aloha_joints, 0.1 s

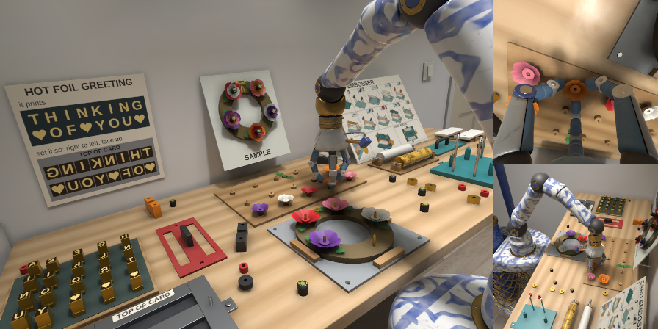R joints -7 27 -22 96 12 59 -99, 524 -79 33, -1 0 -100, 17 99 0, 37, tips 0 -27 146, 23 13 147, -24 14 147. Torso joints 428. Base. Camera 6 460 344, 83 -45 -32, -50 -86 -9
[-0.126, 0.475, -0.389, 1.681, 0.201, 1.034, -1.734, 0.26, 0.000, -0.027, 0.146, 0.023, 0.013, 0.147, -0.024, 0.014, 0.147, 0.428, 0.000, 0.000, 0.000]

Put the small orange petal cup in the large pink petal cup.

[-0.143, 0.436, -0.398, 1.679, 0.185, 1.066, -1.699, 0.16, 0.000, -0.025, 0.146, 0.021, 0.012, 0.146, -0.021, 0.012, 0.146, 0.428, 0.000, 0.000, 0.000]
